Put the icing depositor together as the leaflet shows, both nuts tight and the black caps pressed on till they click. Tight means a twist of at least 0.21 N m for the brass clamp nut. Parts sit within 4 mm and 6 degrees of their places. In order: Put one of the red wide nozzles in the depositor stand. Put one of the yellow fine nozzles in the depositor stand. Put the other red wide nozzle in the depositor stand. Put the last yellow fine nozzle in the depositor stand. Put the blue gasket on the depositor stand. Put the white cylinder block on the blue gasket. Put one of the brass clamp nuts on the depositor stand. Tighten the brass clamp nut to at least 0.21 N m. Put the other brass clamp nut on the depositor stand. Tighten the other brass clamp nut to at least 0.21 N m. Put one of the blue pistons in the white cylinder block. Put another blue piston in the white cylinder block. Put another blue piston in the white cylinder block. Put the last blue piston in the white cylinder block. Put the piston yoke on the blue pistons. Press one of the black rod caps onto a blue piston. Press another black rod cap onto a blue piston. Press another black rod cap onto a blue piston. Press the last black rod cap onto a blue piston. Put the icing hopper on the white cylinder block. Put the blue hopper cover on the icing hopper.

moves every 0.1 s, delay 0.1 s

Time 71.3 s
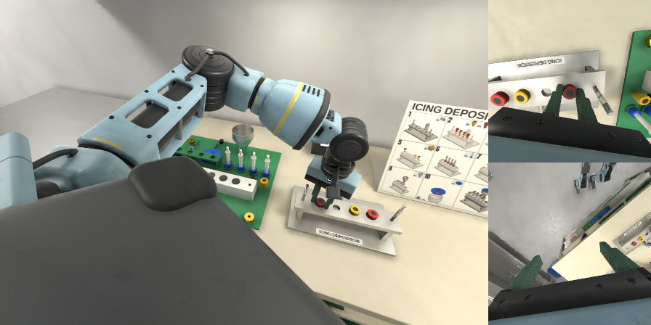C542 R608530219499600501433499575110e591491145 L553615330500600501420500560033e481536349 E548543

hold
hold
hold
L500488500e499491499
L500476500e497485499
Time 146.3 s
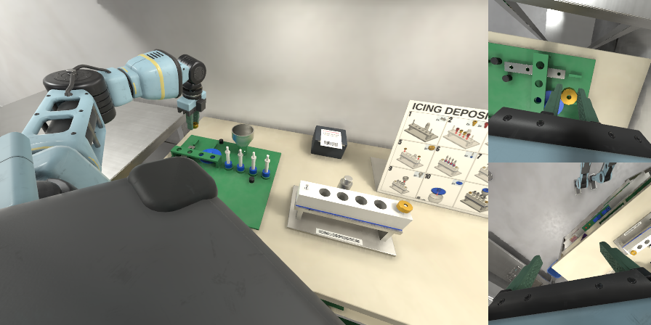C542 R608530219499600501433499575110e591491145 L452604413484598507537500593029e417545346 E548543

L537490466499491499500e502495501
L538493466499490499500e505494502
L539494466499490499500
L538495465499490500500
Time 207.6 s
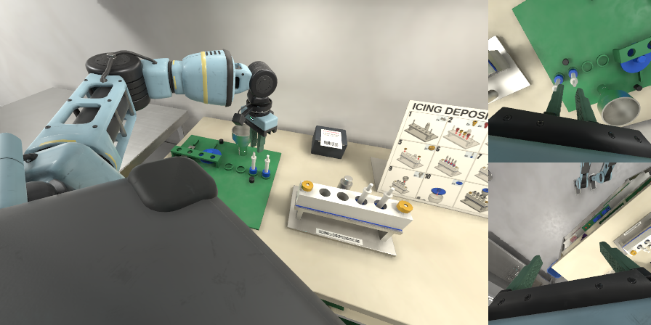C542 R608530219499600501433499575110e591491145 L510601375500600500442500581024e436539352 E548543

hold
hold
hold
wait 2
L500506500
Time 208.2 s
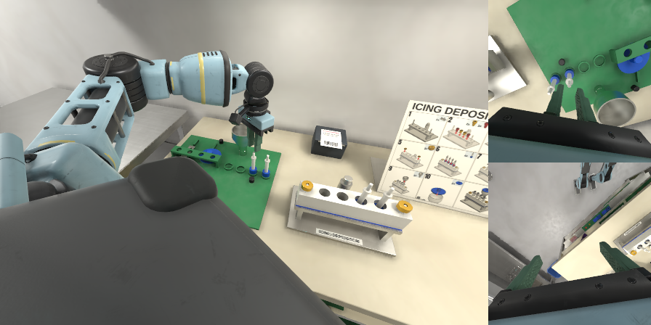C542 R608530219499600501433499575110e591491145 L508601376500600500442500581024e435540352 E548543

L500513500e503501501
L500516500e503501501
L501515500
L500514500
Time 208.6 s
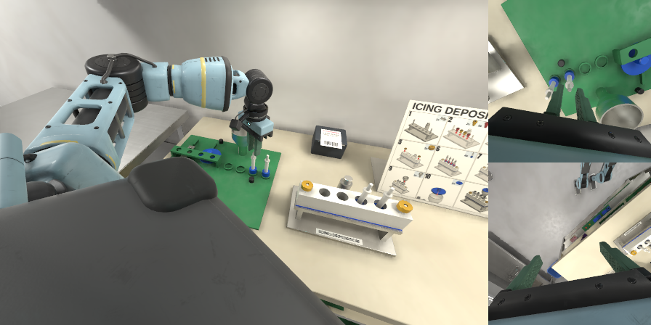C542 R608530218499600501433499575110e590491145 L508606376500600500442500581024e435540352 E548543

L500512500
L500507500
hold
hold
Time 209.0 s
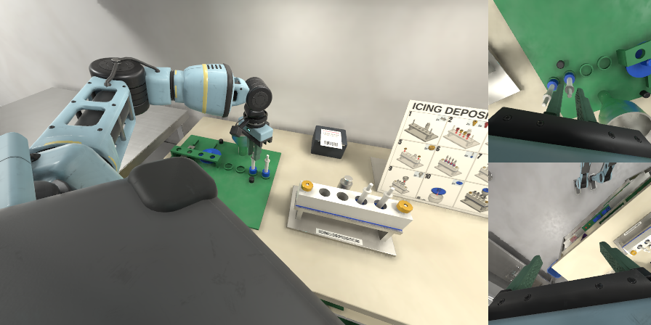C542 R608530218499600501433499575110e590491145 L508611375500600500442500581024e436541352 E548543

L500499500500500500476
hold
L500500500
hold
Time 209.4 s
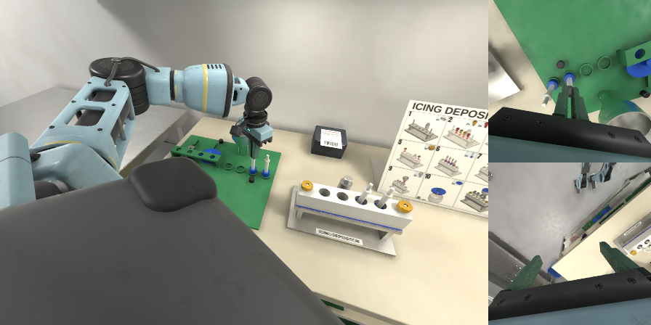C542 R608530218499600501433499575110e590491145 L508611376500600500442500581007e436541352 E548543

hold
hold
L500489500
L500476500
L500464499
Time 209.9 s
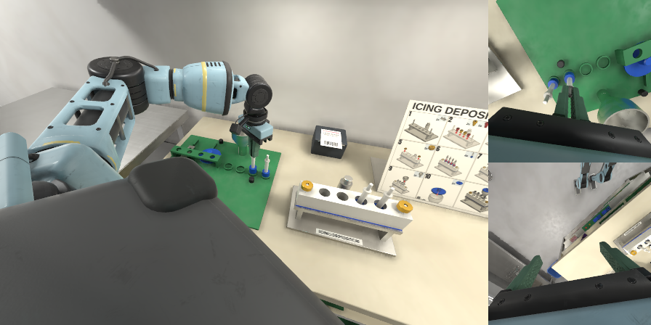C542 R608530218499600501433499575110e590491145 L508607376500600500442500581007e435541352 E548543

L500458499
L504453496e502482498
L510453491
L520461482500501500500
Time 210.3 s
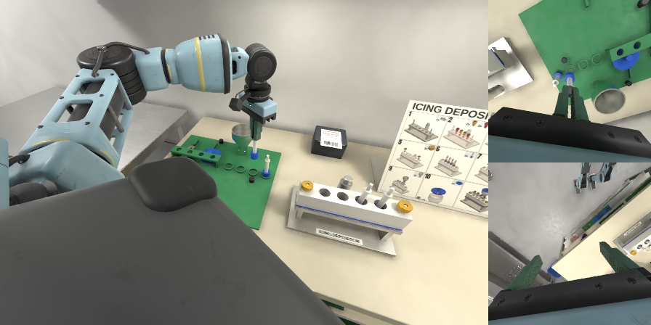C542 R608530219499600501433499575110e591491145 L510588374500600501442500581007e435536351 E548543

L530472474
L537481468500501501500
L539487466500501500500e535485500
L539493465
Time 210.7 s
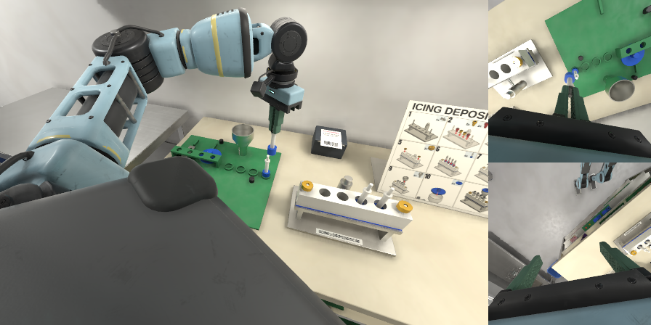C542 R608530219499600500433499575110e591491145 L524577362499600501443499582007e445529352 E548543

L539496465499501499500
L540498465
L541499465500501500500e541492493
L541501465e542490490
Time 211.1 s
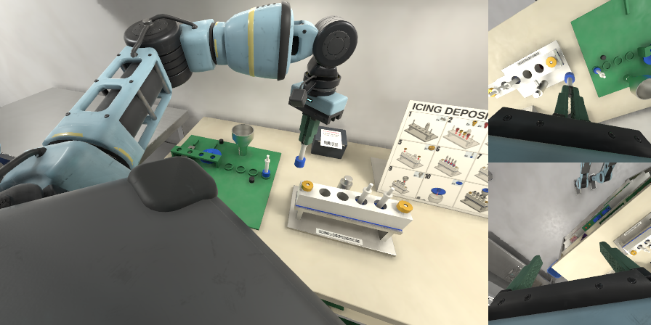C542 R608530219499600501433499575110e591491145 L541575347500600500444500583007e461525351 E548543

L539502466500501500500
L536504467
L532504472500501499500
L523509480
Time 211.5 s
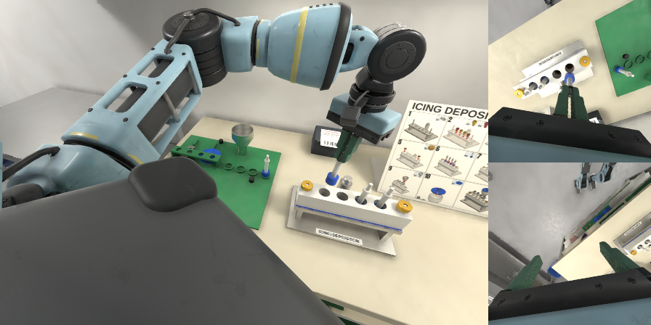C542 R608530218499600501433499575110e590491145 L558576332499600500445499583007e480523346 E548543

L515510487
L507506494
L502502499
hold
